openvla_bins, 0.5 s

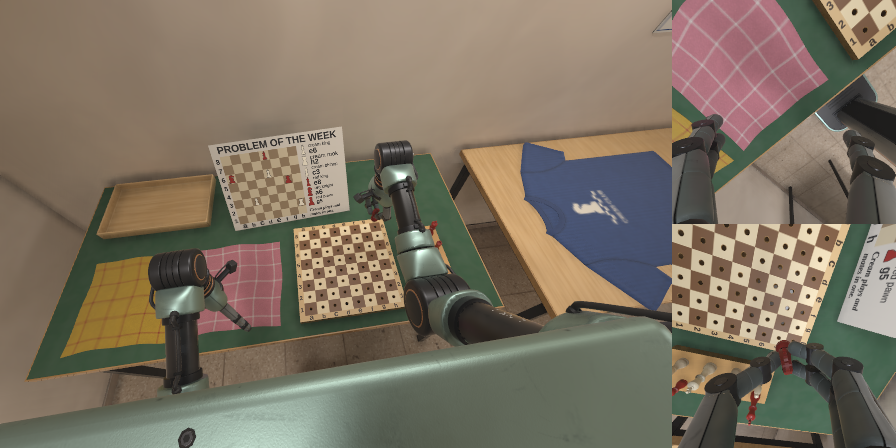R 120 -33 801, -3 49 87, -46 -78 42, 6, tips 0 -11 144, 12 13 146, -12 12 146. L -273 206 666, -1 54 84, 80 51 -32, 126, tips 0 75 145, 12 -74 147, -12 -74 147. Base. Head -9 57. Camera 829, 0 -54 -84

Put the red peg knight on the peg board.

109 121 133 128 128 128 0 128 128 128 128 128 128 128 128 128 128 128 128 128 128 128 255 128 128 128 128 128 128 128 128 128 128 128 128 128 128
